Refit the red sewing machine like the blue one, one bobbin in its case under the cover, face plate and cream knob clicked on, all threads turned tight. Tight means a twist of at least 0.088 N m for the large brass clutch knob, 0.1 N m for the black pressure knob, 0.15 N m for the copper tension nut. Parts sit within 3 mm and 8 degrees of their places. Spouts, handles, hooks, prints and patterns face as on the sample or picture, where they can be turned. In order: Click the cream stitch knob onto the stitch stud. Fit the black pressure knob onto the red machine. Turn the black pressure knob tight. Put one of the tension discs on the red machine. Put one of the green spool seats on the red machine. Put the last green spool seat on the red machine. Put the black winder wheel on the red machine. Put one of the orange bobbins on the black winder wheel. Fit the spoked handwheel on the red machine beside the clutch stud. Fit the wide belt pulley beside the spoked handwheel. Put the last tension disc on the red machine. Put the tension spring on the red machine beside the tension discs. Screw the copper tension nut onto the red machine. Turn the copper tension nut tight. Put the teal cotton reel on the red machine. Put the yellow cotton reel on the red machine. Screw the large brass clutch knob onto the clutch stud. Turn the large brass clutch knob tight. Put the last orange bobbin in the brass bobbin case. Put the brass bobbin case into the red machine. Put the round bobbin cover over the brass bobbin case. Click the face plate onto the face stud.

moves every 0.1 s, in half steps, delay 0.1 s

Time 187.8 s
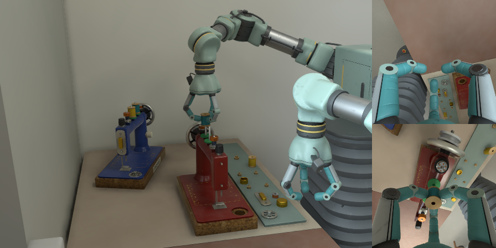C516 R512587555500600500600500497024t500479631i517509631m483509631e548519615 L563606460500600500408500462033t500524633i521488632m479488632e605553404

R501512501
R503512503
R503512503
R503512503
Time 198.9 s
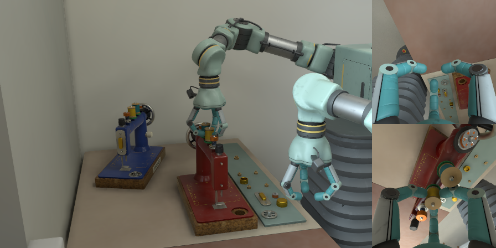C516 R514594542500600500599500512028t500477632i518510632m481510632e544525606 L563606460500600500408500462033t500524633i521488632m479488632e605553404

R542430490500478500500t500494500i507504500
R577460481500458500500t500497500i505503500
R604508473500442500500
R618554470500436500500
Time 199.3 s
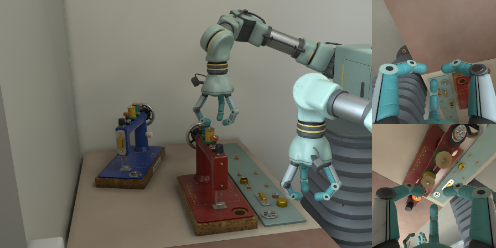C516 R520585540500600500597500523041t500471632i524514632m476514632e547519606 L563606460500600500408500462033t500524633i521488632m479488632e605553404

R616576468500436500500
R609590470500442500500
R602600472499444499500
R595608476499450499500
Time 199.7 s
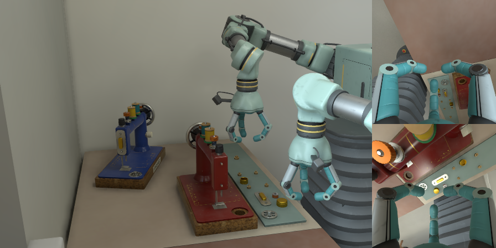C516 R542599534499600501579500561042t500471632i525514632m475514632e545523603 L563606460500600500408500462033t500524633i521488632m479488632e605553404

R590612476499452499500e482564446
R585616478500454500500
R581616480500456500500
R569614484500464500500
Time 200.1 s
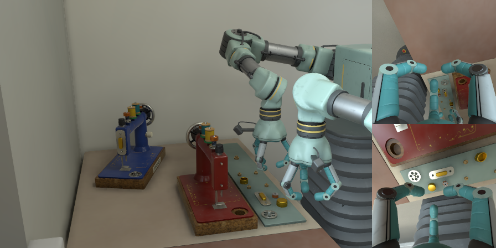C516 R557619529500600500557500582042t500471632i525514632m475514632e541534594 L563606460500600500408500462033t500524633i521488632m479488632e605553404

R552606488500474500500
R529586495500486500500
R514562499
R504532501
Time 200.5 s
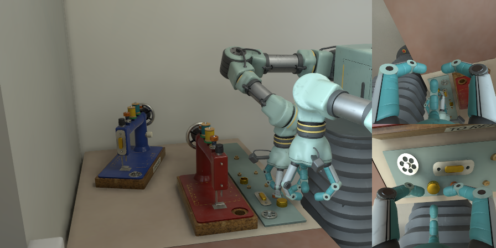C516 R566637527500600501544499590042t500471632i525514632m475514632e540547584 L563606460500600500408500462033t500524633i521488632m479488632e604553404

hold
hold
hold
R500510503
R500522503499498499500
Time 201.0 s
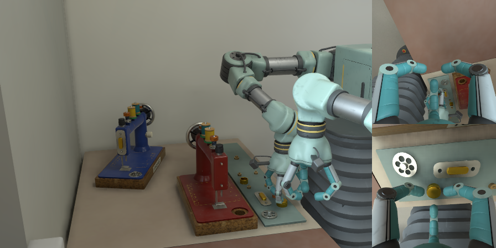C516 R566640526500600501544500590042t500471632i525514632m475514632e540550583 L563606460500600500408500462033t500524633i521488632m479488632e604553404

R500528503
R500522503t500505500i496498500m504498500
R500514503499500501500t500506500
Ri496498500m504498500
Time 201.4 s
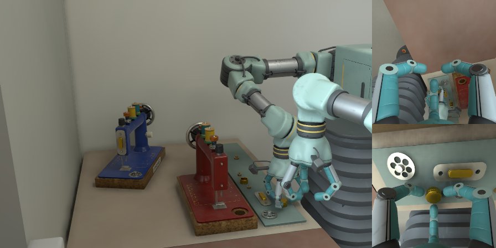C516 R566645527501600500543500590040t500472632i524514632m476514632e540554583 L563606460500600500408500462033t500524633i521488632m479488632e604553404

Rt500503500i496498500m504498500
Rt500502500i496498500m504498500
Rt500502500i496498500m504497500
R501496501t500498500i499500500m501499500
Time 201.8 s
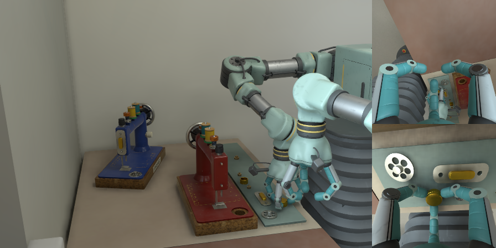C516 R566646527500600500543500590030t500477632i520511633m480512633e540554583 L563606460500600500408500462033t500524633i521488632m479488632e605553404

R501488501t500502498i495497497m505497497
R502476504t500506496i490494493m510494493
R495458520490496499500t500510495i487493491m513492491
R486442542479490497500
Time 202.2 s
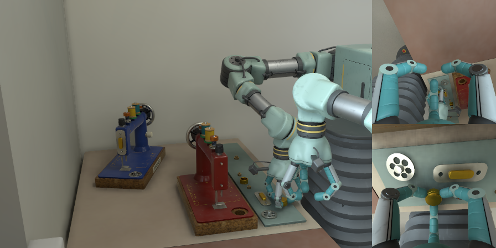C516 R566644527500600500543500590027t500477632i518510632m482510632e540553584 L563606460500600500408500462033t500524633i521488632m479488632e604553404

R472426575463480496500
R463416602449472496500
R457412618442468498500
R457416618438468500500e589488764
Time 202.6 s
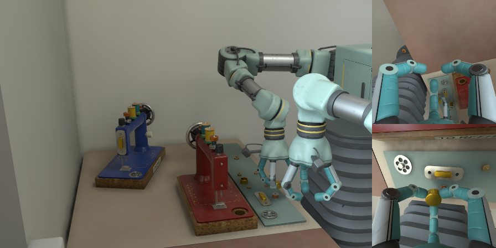C516 R563635534502599486537512592026t500478632i518510632m482510632e540548609 L563606460500600500408500462033t500524633i521488632m479488632e604553404

R456426607443472502500e606492725
R454438594448476504500e609504679
R451448586452480505500e605520640
R445456583452480508500e601548615
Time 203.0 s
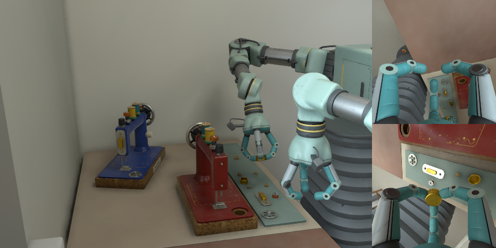C516 R554619555508586449518549585026t500478632i518510632m482510632e557546651 L563606461500600500408500461033t500524633i521488632m479488632e605553404

R441462582451482509500e595574595 Le494504500
R436466585449480511500e585592573
R426470589447482514500e568596547
R416476591444482517500e546592524
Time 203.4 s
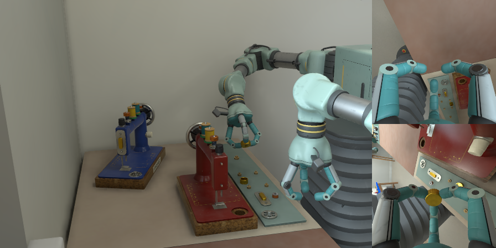C516 R545613567511571430508570571026t500478632i518510632m482510632e575557669 L563606460500600500408500462033t500524633i521488632m479488632e605554404

R406484590441484517500e517580499
R400490588440486518500
R401494581446488518500
R411496570451492518500
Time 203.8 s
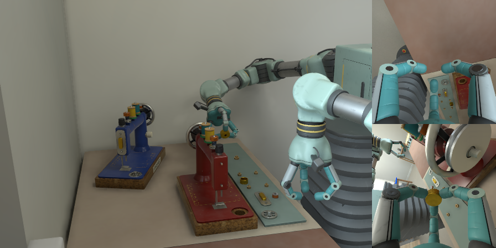C516 R530608583514545412495589544026t500478632i518510632m482510632e580571672 L563606461500600500408500462033t500524633i521488632m479488632e605554404

R419498561457494517500
R428498534458496516500
R435498497458498516500
R453498462465498514500
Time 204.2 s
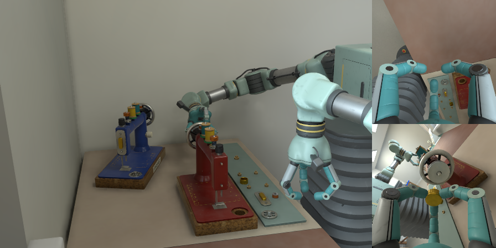C516 R512607597515515402483598512026t500478632i518510632m482510632e572580662 L562606461500600500408500462033t500524633i521488632m479488632e605554404

R478498447478498509500
R497496456
R506496476
hold
